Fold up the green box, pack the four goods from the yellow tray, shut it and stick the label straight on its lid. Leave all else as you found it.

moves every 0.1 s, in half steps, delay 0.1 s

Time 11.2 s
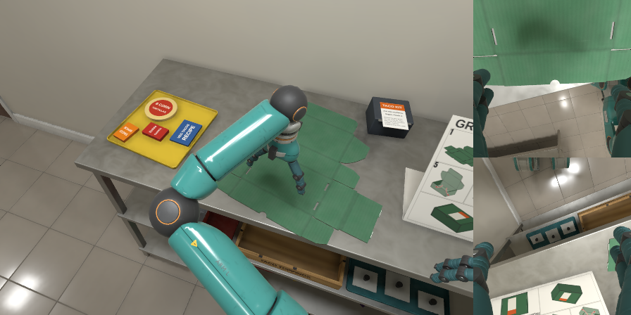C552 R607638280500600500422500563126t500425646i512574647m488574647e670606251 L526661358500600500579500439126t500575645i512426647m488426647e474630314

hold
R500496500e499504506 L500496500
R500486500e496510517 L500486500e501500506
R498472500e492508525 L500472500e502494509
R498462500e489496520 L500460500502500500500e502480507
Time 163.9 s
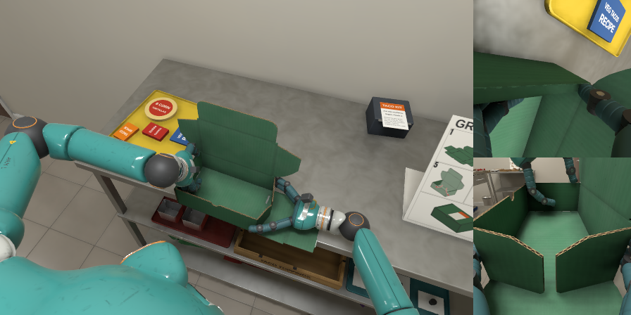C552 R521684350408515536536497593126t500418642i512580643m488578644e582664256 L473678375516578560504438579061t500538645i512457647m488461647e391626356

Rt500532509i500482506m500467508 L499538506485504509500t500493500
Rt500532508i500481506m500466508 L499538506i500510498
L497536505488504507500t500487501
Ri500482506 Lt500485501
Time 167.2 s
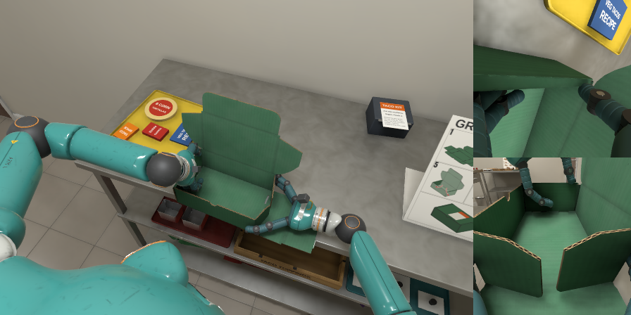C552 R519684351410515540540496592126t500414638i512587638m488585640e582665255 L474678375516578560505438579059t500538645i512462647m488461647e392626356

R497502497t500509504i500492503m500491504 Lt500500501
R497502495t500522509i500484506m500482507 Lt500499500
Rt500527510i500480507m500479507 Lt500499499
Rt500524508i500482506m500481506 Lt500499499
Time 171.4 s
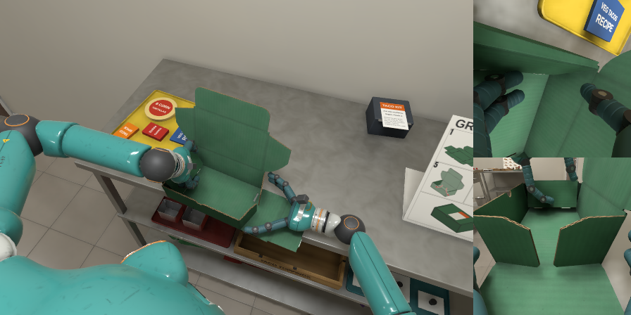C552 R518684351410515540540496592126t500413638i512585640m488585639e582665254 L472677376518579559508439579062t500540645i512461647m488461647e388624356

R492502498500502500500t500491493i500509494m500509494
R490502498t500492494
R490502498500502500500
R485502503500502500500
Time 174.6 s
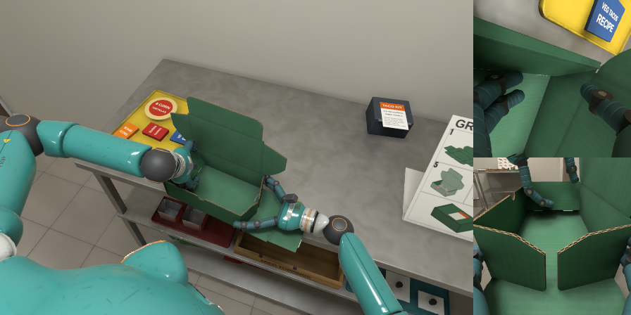C552 R513684352411515543543496590126t500421643i512579643m488578643e580666254 L472677376517579559507439579062t500540645i512461647m488461647e388624356

R530498497500492500500 L514496493500494500500
R530500495500492500500t500529508i500482506m500475507e511486507 L512498493500494498500i500501499
R530500495500492500500t500522507i500488505m500481506 L512498493500494498500
R530502495498492500500t500514505i500494503m500486505 L512498493499494498500
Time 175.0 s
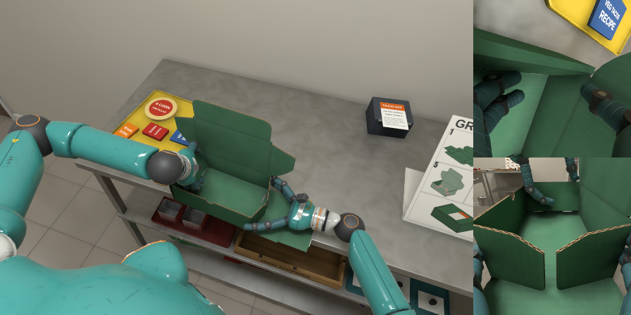C552 R519684351409515538538496592126t500420643i512578643m488577644e582665255 L475676374516579560503439579063t500540645i512459646m488461647e393626357

R532500495500492500500t500512505i500494503m500487505 L512498493500494500500i500503500
R523500497500494500500t500519506i500489504m500482506 L507498496500496500500
R513500499t500520507i500488505m500481506 L498500500500500502500
Rt500524508i500484506m500477507 L491500504i500504500
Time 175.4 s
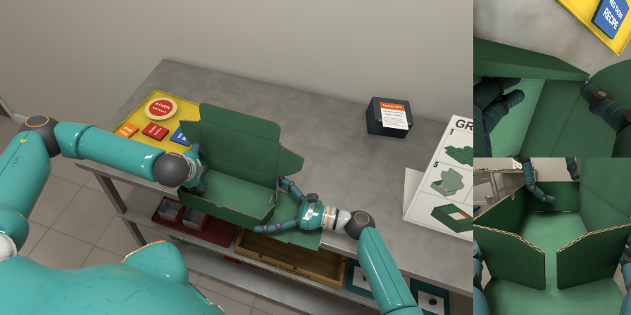C552 R524684350407515534534497594126t500420642i512579643m488578644e583663257 L478676373514579560499440580063t500540645i512459646m488461647e397627357

Rt500527509i500482507m500473508 L488502505501504504500i500505500
Rt500528509i500481507m500472508 L491502504501506504500
Rt500528508 L493502504499506506500i500505500
Rt500526508i500483506m500474507 L493502504499506506500
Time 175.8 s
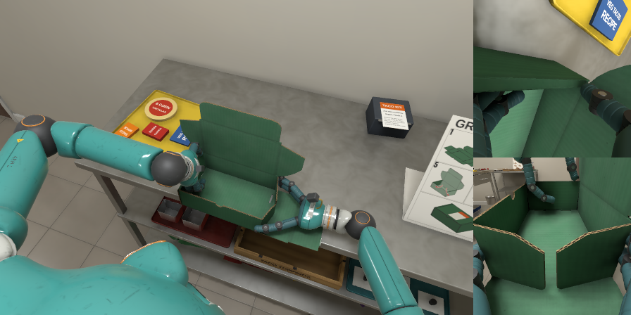C552 R524684350407515534534497594126t500420643i512578644m488577644e583663257 L476676373514579559503440580062t500540645i512460646m488461647e395626357

Rt500524507i500484505m500476507 L493502504501506506500i500505500
Rt500523507i500485505 L491502504
Rt500522507i500486505m500477507 L493500502501504504500i500506500
Rt500521507i500487505m500478507
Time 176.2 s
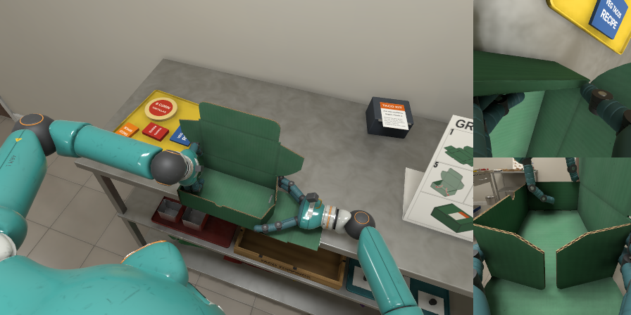C552 R524684350407515534534497594126t500420643i512578644m488577644e583663257 L475676374514580559506440580062t500540645i512459646m488461647e395625357

Ri500488505
Rt500520507 Li500506500
Rt500519507i500488505m500479507 L495502505502500500500i500506500
Rt500518506i500489504 L497502505503496497500
Rt500517506m500480506 L497502503503496497500i500507500
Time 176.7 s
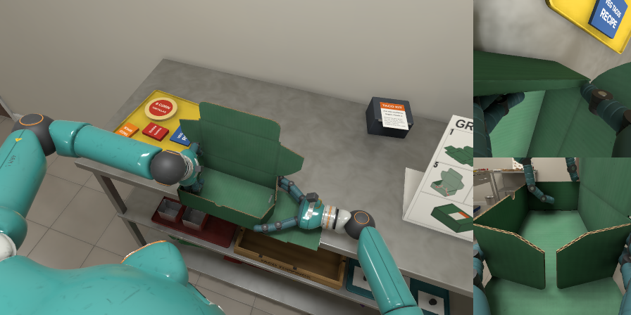C552 R524684350407515534534497594126t500420643i512579643m488578644e583663257 L476677374514580559506440580062t500540645i512460647m488461647e395625357

Rt500516506i500490504 L497506503
L497508503
L495510503
Rt500518506m500479506 L495510503i500505500
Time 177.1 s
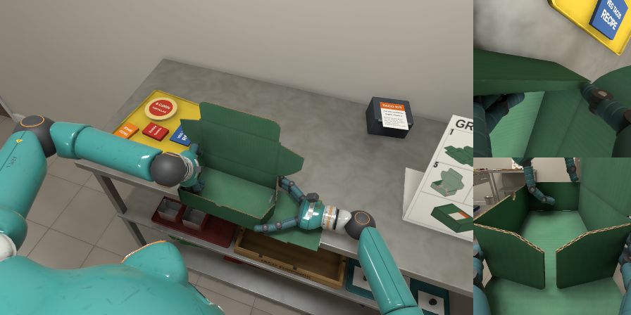C552 R524684350407515535535497594126t500420643i512579643m488577644e583663257 L476677374514579560504439579061t500540645i512462647m488461647e395626357

Li500504500
Li500503500
Rt500519507i500489505m500478507
Li500502500
Rt500516506i500490504m500480507 Lt500498500i500501500
Rt500514505i500492503m500481506
Rt500512505i500493503m500482506
Rm500483506 Lt500497500i500501500
Rt500511504i500494502m500484505 Li500499500
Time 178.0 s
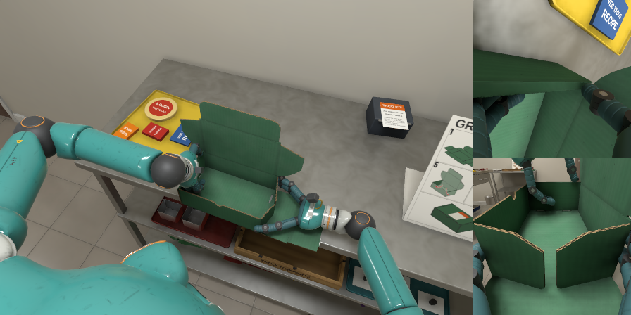C552 R524684350407515535535497594126t500420643i512579644m488577645e583663257 L476678374514579560504439579062t500541645i512463647m488461647e395627357

Ri500495502
Rm500485505
Rm500486505
Rt500511505
Ri500496502 L496510501i500499500
L496514501
L496518501t500497501
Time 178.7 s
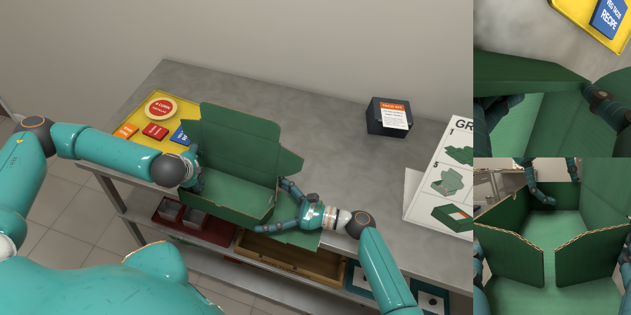C552 R524684350407515534534497594126t500419642i512579644m488577645e583663257 L476678374514578560504439579062t500541645i512462646m488461647e394627357

L496522501t500496501
L496524501i500498501
L494526501
L496526501t500493500
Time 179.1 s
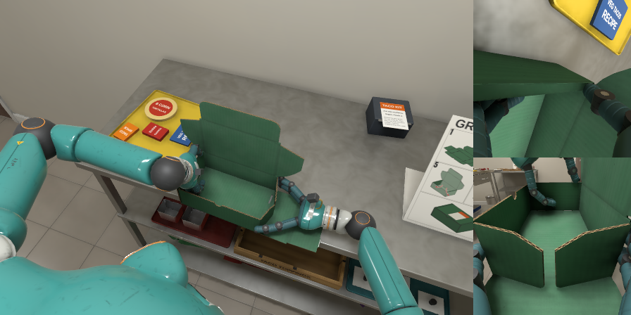C552 R524684350407515534534497594126t500419643i512579644m488577645e583663257 L476679374515577562504437578065t500543646i512462646m488461647e394627356

L495526503493500502500t500491500
Lt500489500
Lt500488500
Lt500487500
Rt500505502i500498501m500493503 Lt500486500
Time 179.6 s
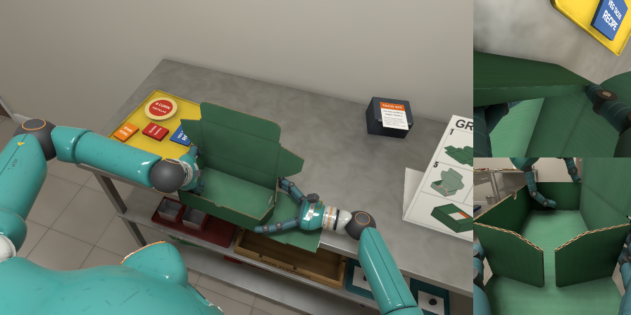C552 R524684350407515534534497594126t500419643i512579644m488577645e583663257 L475679374515577563503436577067t500545645i512461647m488461647e394628356

Rt500501500i500500501m500500501 Lt500485500
Rt500499499i500502499m500501499 Lt500484500
Rt500497498i500502498m500502498 Lt500483500
R500500502t500496498i500504497m500503497 Lt500483499
Rt500494496i500505496m500506496 Lt500482499i500501499
Rt500497497i500503498 Lt500482499
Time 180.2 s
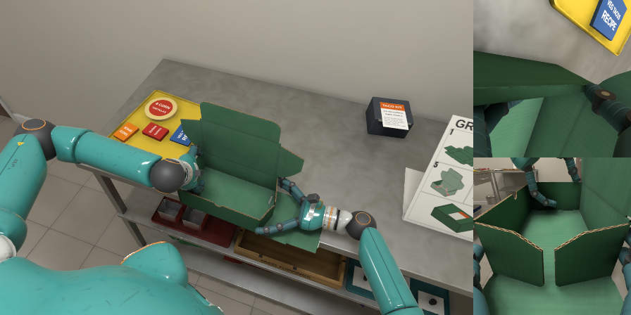C552 R524684350407515534534497594126t500416641i512582642m488580643e583663257 L475679374515576563503436577066t500544646i512460647m488461647e394628356

Rt500499499 Lt500481499
hold
L496524499t500480498i500502500
R499500504
R497500505 Lt500480498i500503500
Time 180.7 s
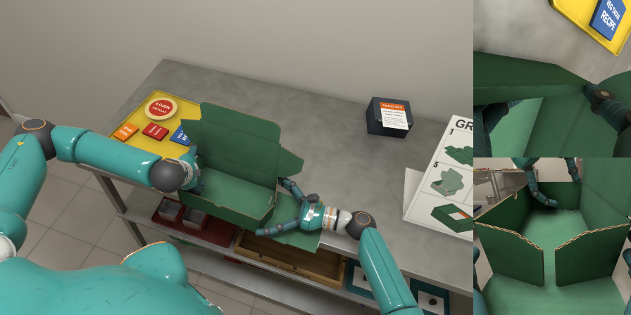C552 R524684350407515534534497594126t500413639i512585640m488584640e583663257 L475679374515576563503436577065t500543646i512459646m488461647e394628356

R494500507 Lt500479498
R494500509 Li500504500
hold
Lt500479498i500505500
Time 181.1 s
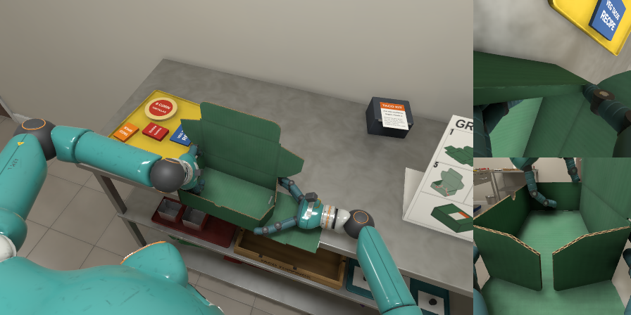C552 R523684351407515534534497594126t500413639i512585640m488585640e582663258 L475679374515576563503436577065t500542645i512459646m488461647e394628356

Lt500478498
hold
Li500506500
Lt500478497
hold
Lt500477497i500506500
hold
R499500504 Li500507500
Lt500477497
R499502504
hold
Lt500476497i500507500
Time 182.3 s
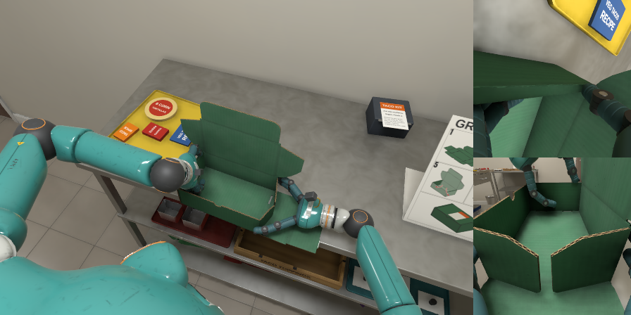C552 R523684351407515534534497594126t500413639i512585640m488585640e582663258 L475679374515576563503436577063t500541646i512460647m488461647e394628356

hold
R497500503 L494522499489502502500
R496500501t500501500 L492520498490502500500
R494500501 L492520498490500500500
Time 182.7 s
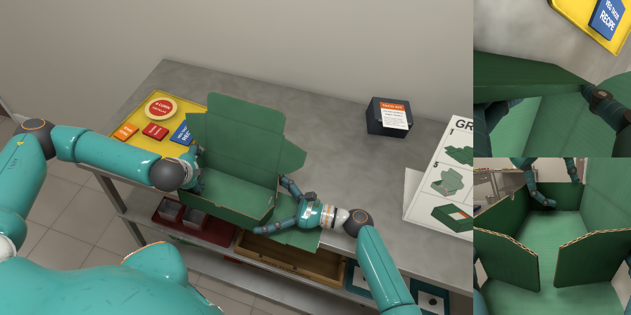C552 R523684351407515534534497594126t500413639i512585640m488585640e582663258 L475678374515576563502436577062t500540646i512461647m488461647e394628356

R494500501 L491520496490498500500t500478496i500507499
Rt500501501 L491522496492496500500t500479496
Rt500502501i500498501m500499500 L491522496492496498500t500480496i500506499
Rt500506503i500495502m500496502 L491522496492496498500t500481497i500505499
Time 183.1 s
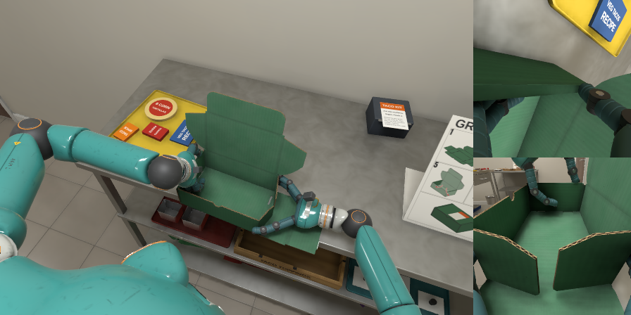C552 R522684351407515534534497594126t500413638i512585640m488585640e582663258 L475678375517577562499437578058t500537646i512462647m488461647e392628356

Rt500510505i500492504m500493504 L491520496492496500500t500482497
Ri500492504 Lt500483497i500504499
Rt500510505i500492504m500495502 Lt500484497
Rt500508504i500494503m500497501 L493520496493500502500t500485497i500503499
